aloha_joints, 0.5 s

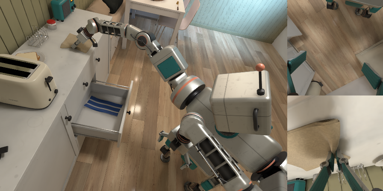R joints 27 123 -45 45 -22 45 156, 532 -1041 842, 38 -52 -77, 81 59 0, 7. L joints 165 0 -86 99 -98 109 -114, 489 -79 835, 0 0 -100, 0 100 0, 144. Torso joints 19. Camera 878 -5 1572, -51 -43 -75, -77 61 17
[2.873, -0.003, -1.497, 1.734, -1.704, 1.897, -1.998, 1.00, 0.477, 2.152, -0.778, 0.789, -0.391, 0.787, 2.721, 0.05, 0.019]

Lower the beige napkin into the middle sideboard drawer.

[2.874, -0.004, -1.497, 1.732, -1.704, 1.897, -1.998, 1.00, 0.466, 2.131, -0.769, 0.744, -0.396, 0.825, 2.692, 0.04, 0.019]
